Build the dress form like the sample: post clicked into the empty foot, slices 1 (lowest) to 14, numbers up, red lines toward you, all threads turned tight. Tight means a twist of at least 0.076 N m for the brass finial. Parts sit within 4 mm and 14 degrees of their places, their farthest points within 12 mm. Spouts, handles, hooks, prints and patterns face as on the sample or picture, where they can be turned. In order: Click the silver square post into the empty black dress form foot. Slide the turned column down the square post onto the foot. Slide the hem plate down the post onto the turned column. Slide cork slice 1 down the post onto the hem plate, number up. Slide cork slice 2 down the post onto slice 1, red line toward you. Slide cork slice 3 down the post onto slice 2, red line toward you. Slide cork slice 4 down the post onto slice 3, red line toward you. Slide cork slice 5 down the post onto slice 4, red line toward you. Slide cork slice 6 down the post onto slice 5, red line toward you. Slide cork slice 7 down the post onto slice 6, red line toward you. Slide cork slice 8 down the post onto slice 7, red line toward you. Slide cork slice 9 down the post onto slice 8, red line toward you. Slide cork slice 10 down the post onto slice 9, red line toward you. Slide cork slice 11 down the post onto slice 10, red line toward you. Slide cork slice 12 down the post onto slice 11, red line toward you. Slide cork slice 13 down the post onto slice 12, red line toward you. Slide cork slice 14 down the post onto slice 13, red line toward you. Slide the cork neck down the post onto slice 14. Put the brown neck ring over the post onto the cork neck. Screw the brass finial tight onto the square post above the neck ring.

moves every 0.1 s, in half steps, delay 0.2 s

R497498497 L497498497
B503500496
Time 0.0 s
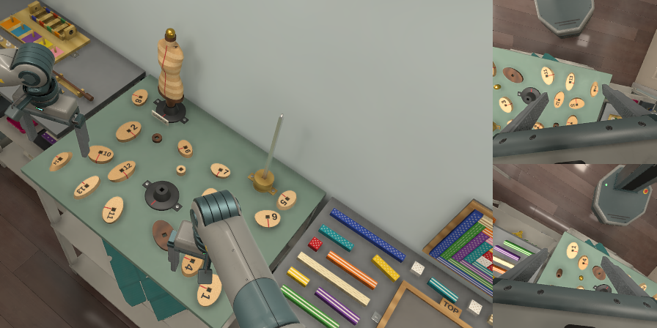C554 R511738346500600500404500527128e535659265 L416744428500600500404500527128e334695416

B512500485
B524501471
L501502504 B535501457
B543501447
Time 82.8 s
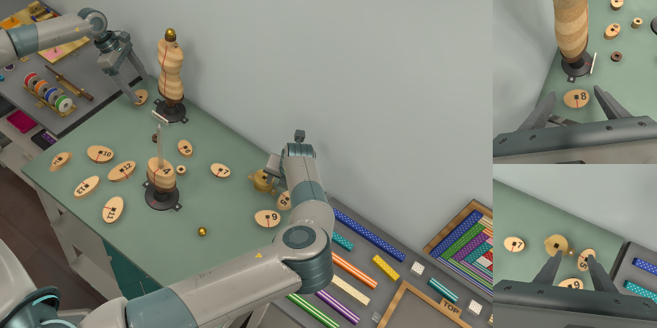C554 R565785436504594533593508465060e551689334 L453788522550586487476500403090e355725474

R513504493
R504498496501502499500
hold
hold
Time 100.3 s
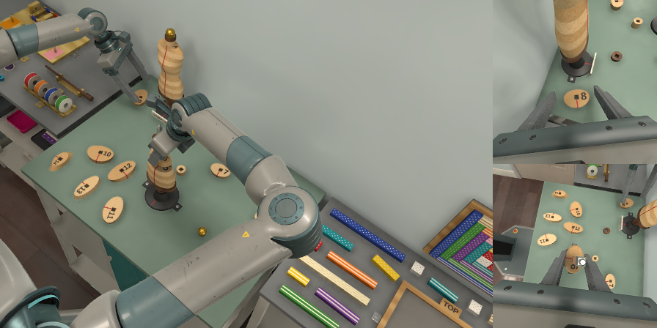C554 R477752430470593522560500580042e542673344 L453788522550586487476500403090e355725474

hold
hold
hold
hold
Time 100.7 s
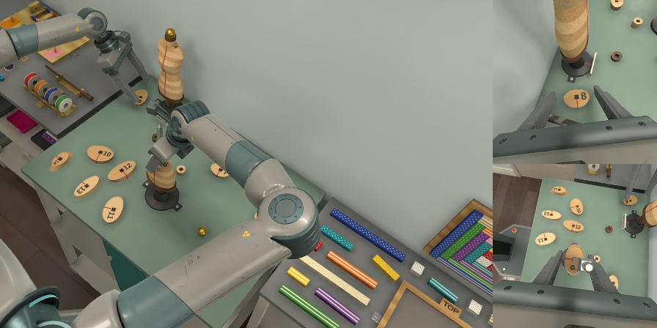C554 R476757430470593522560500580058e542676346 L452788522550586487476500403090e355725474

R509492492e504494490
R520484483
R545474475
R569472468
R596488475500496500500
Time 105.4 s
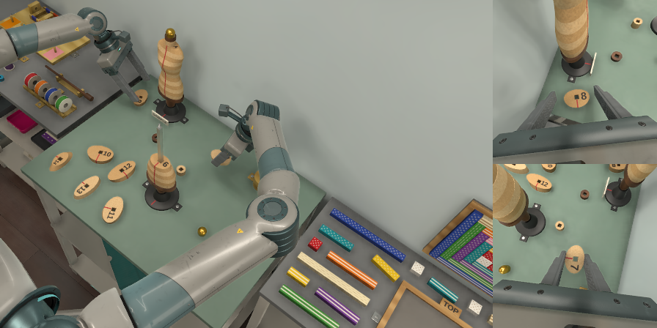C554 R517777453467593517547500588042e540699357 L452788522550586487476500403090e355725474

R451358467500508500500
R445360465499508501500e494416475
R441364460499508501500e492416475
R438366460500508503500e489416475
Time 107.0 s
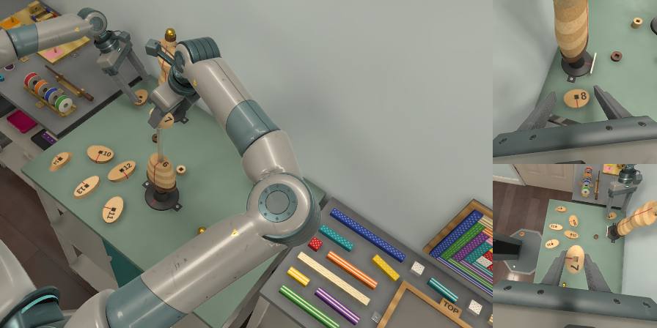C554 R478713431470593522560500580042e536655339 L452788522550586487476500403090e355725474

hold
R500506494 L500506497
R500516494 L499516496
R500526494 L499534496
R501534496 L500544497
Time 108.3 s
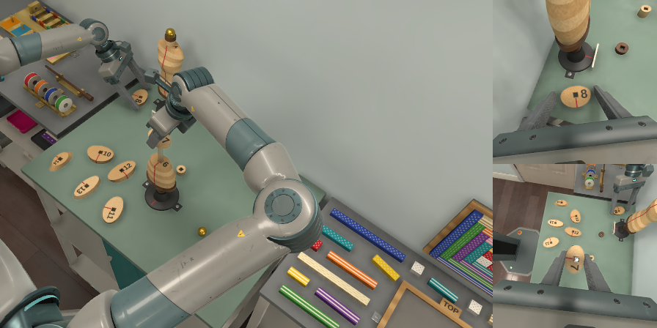C554 R477734430470593522560501580042e539663342 L452797522550586487476500403090e356730473

R500566494
R499544496
R500524497
hold
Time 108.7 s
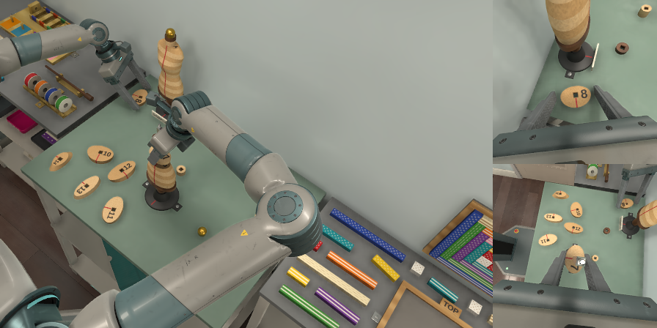C554 R477751430470593522560501580042e542672344 L452798522550586487476500403090e356730473

hold
R500500497500500500517 L500496497501500499466
hold
hold
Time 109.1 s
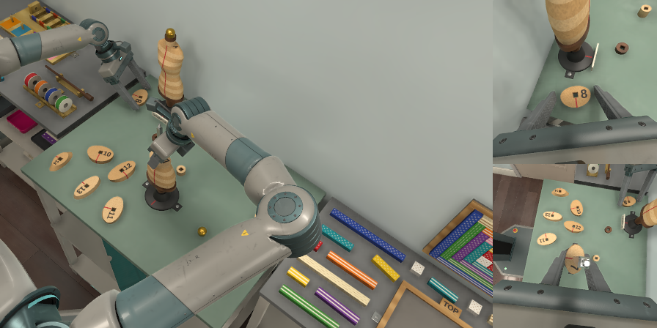C554 R476753430470593522560501580042e542673345 L452797522550586487476500403090e356730473

hold
hold
hold
R510490490 L500484497
R523482483e509494480 L501468493501498501500
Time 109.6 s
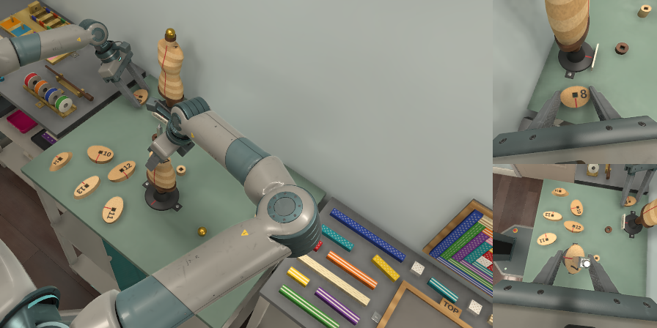C554 R476753430470593522560501580059e542673345 L452797522550586487476500403067e355730473

R550476470e521496456 L504438482501492501500
R576476458500496500500e533506439 L509414466500484500500
R602496455500488500500e543530432 L513394448500476500500
R619518458500478500517e544550436 L520388429500472500500
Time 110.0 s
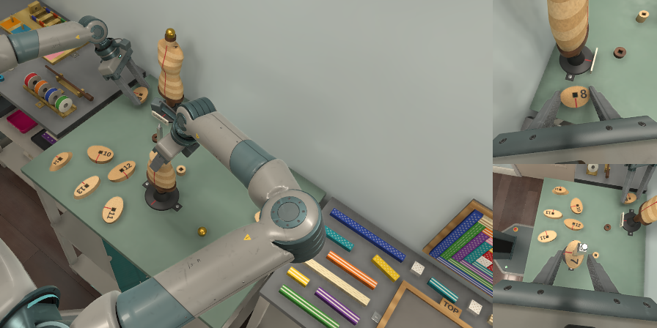C554 R481751428470593522560501580059e543672342 L453792521550586489478500403067e354728473

R626546468500470500500e540568452 L524388417500468500500
R627562475500464500500e531574469 L526392410497466500500
R626572479500462500500 L527394405497464500500
R622574480500460500500 L527396402499462499500
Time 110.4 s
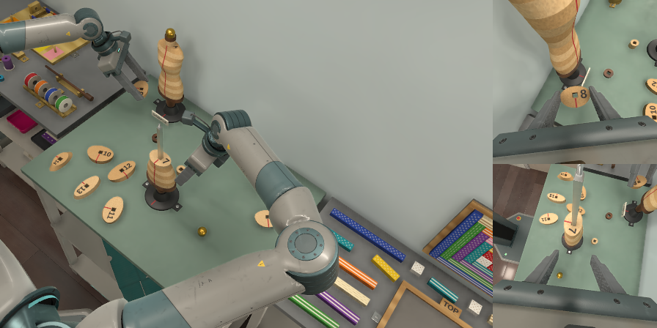C554 R499754422467593518550501587076e550677331 L456775510551586498493501400067e346720474

R623576482501460499500 L529396401499462499500e504442504
R622576480501458499500 L527398400499460499500
R623576482501458499500 L527398400499460499500
R623576482501460499500 L527398400499458499500
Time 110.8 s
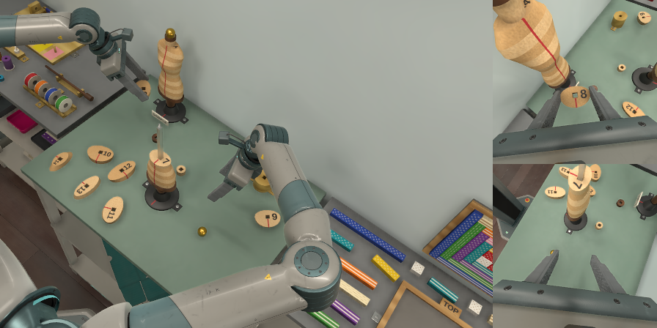C554 R518766419464593511530501595076e553689328 L460759496551586508514501401067e342712474

R622576483501462499500 L529398401500458500500
R617574482501464499500 L529398401499458501500
R605568483501468499500 L529398401499458501500
R591556486500474497500 L529398401500458500500
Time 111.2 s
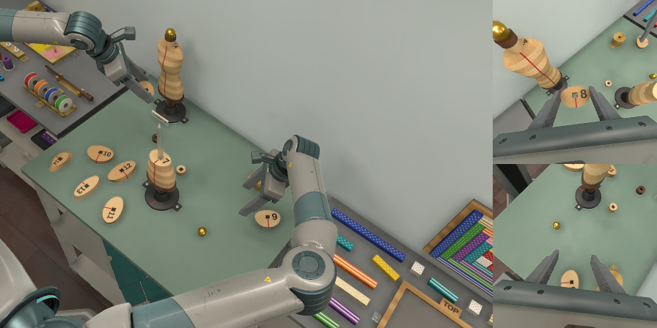C554 R538778416462592503509500600076e554699330 L464744480548586519535501406067e347702475

R566540490500482497500 L529402398500460500500e598414488
R544526493500488497500 L527404397500460500500
R524514496 L529408393500462500500
L530416388500462500500
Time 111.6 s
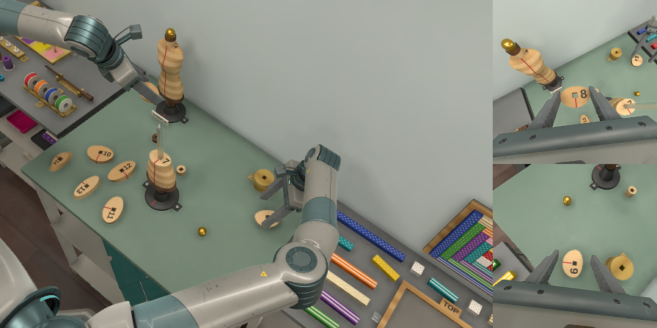C554 R552787414462592498495500600076e552707335 L469728465543586529555501417067e361690474

L531428384500464500500
L531444381500466500500
L529464390500472500500e606432448
L526482404500476500500e582428446
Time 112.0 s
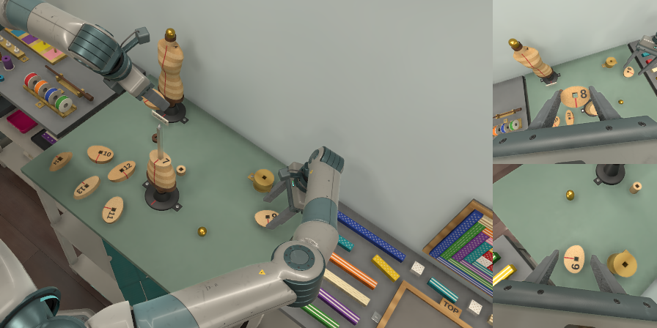C554 R554789414462593497493500600076e551708337 L474715448536586537571501430067e378676469

Re494496511 L519496428e557444458
L510502451499490499500
L503504472
hold
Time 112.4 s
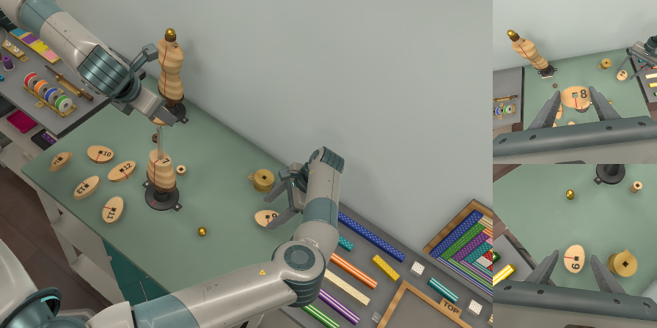C554 R554789414462593498494500600076e551708337 L479713433531586541579501439067e393664461

hold
hold
hold
hold
hold
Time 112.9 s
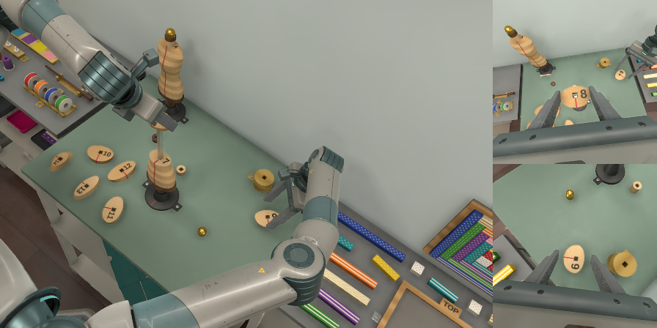C554 R554789414462593498494500600076e551707337 L479713431531586541580500440067e395663459

R496496501 L496500501
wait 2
R496506499 L494506500
R496516499 L493514499499500501500
R496534499 L494524500
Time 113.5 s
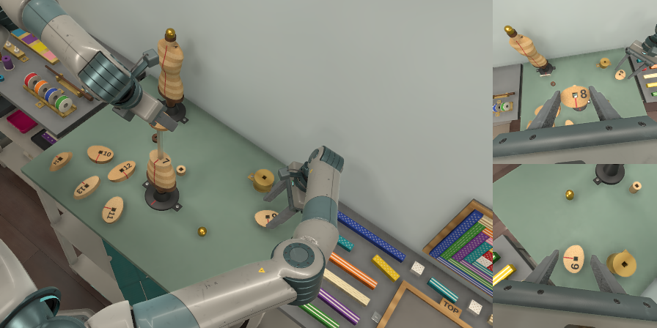C554 R554788414462593498494500600076e551707337 L479713431531586541580500440067e395663459

R496546499 L496530499
R497544500 L497542500
R497536500 L497554500
R497522497 L496578499
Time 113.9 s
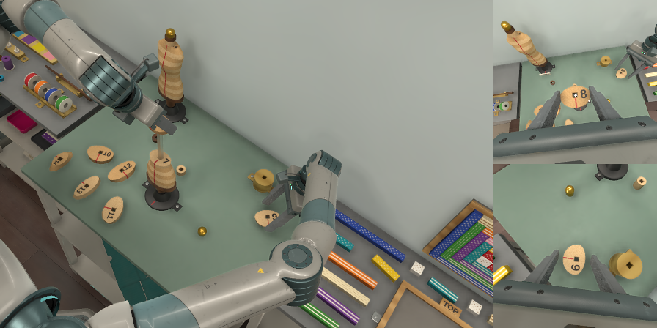C554 R554794414462593497494500600076e551710338 L479717431530586541580500440067e395665460

L496598499
L496610499
L496612499e511566517
R497498500 L496598499
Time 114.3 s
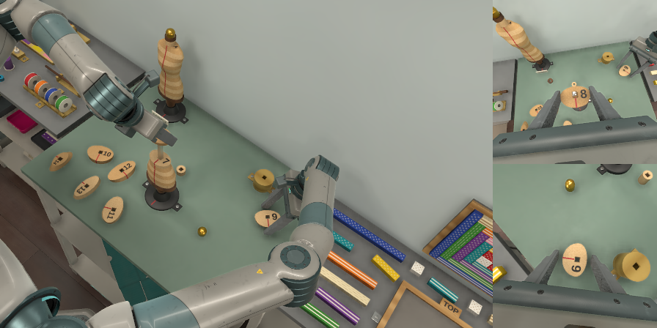C554 R554798414462593498494500600076e550713338 L479732431530586541580500440067e397674463

L496582499
L496558499
L496540499
L497522500
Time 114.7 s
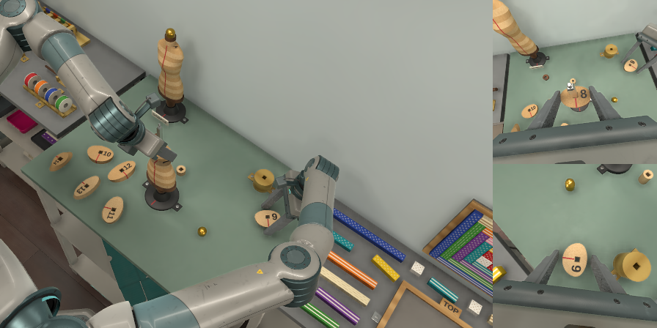C554 R554798414462593498494500600076e550713338 L479745431530586541580500440067e399680464

hold
hold
R497496500500498500466 L497500500500500500518
hold
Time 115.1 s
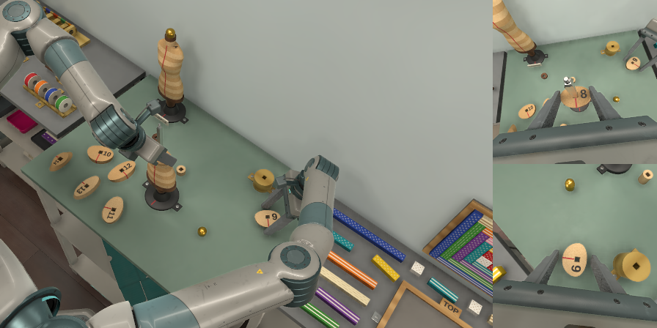C554 R554798414462593498494500600076e550713338 L479749431530586541580500440067e400684464

R497498500 L497498500
hold
hold
hold
hold
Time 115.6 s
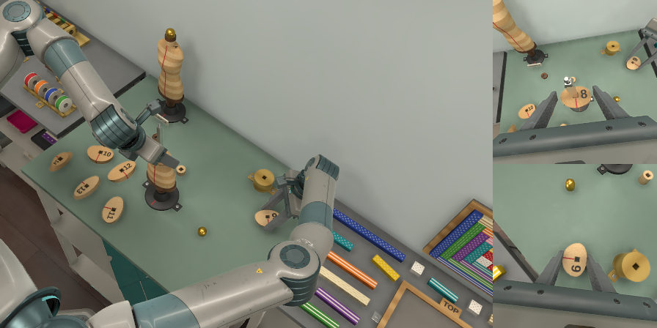C554 R554798414462593497493500600053e550713339 L478749431530586541580500440085e400684464

R496484499 L490490490
R496468499500502500500 L479482482
R486436500500506500500 L453476467500504500500
R475410503500510500500 L425478462499510501500
R455388506500516500500 L402496470493520504500
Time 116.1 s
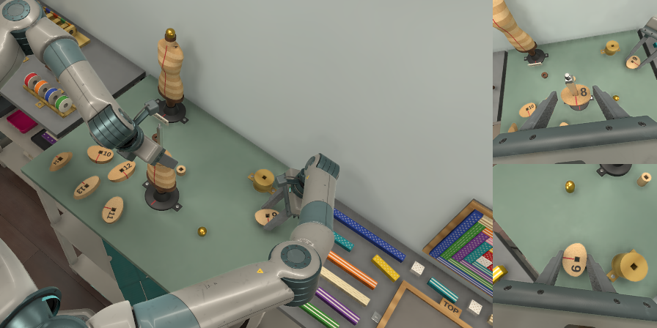C554 R554796414462593497493500600053e550712338 L477748430530586541580500440085e400683464

R441376508500518500500e509428475 L391516490487532510492
R428372513500522500500 L393538508486540514500
R424374514500524500500 L400548521486546517500e354544543
R418376514499524501500 L412554528486548517500
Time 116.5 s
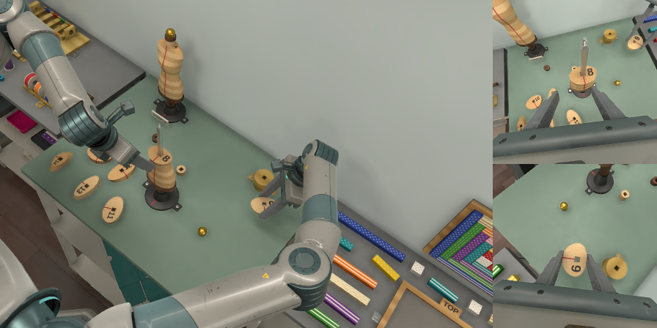C554 R546776416463593501503500600053e553700332 L461748426532589532570500429077e385684470

R417378513500526503500 L424556534487548518500
R415378511500526503500 L432558539487546518500
R415378514500528500500 L438560545489546520500
R415378514500528500500e486428497 L442560549491548520500
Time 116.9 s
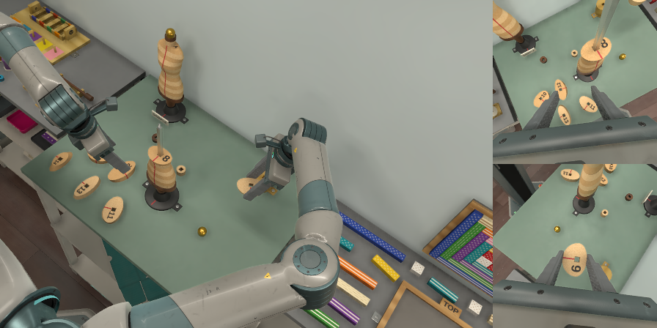C554 R535760418463593506515500599053e553691330 L450756430530593519552500415077e369690474

R414378513500528500500e482426501 L448560552493548521500
R414380513499526501500e477426506 L452562554494548520500
R411382513500526503500e476430507 L455564556496548521500
R407386514500526503500e472428511 L457564559496548521500
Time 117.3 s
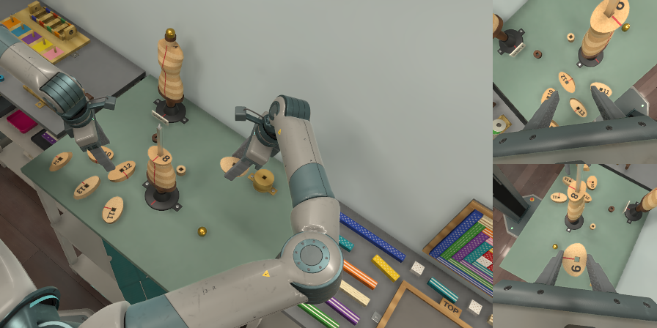C554 R522741421465593511530500595053e551680328 L441766438523597507529500404077e353697475

R402392515501526501500 L459564564499548521500
R392404517500526500500 L460566565499546521500
R384416520500526500500 L460568568501546521500
R376434520500524500500 L466564565503542520500
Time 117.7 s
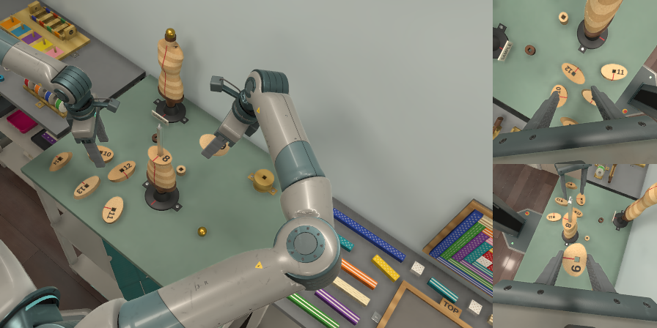C554 R508724423466593516543500590053e547668328 L435776448513599500503500400077e346702475

R373452522501522501500e452440539 L470558558504536516500
R383474518501518501500 L479544544503526511500
R398490514501516501500 L483530531503518508500
R422500510 L490516518
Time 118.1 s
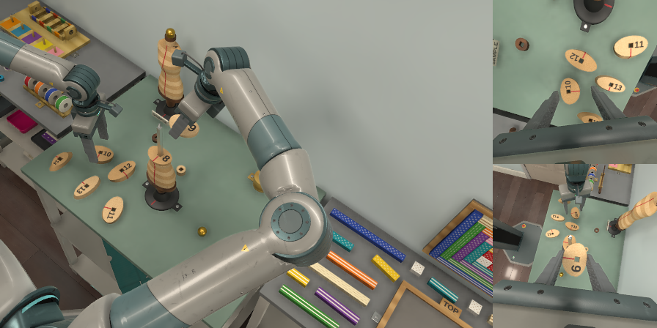C554 R489714427469593520555500584053e541658333 L429786458503600499481500402077e345706475

R448502507
R472502503
R487500499500502500500
hold
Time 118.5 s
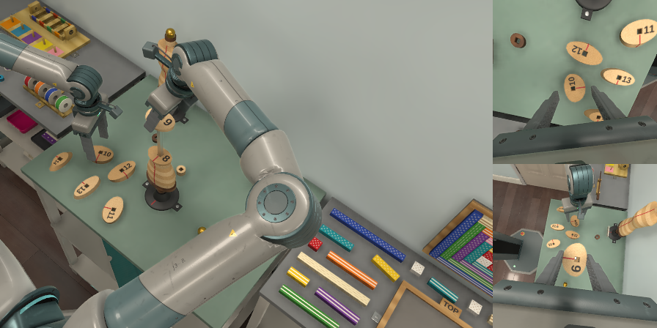C554 R476713430470593522560500580053e535652338 L428790462500600500476500403077e345707475

hold
L500498497
hold
hold
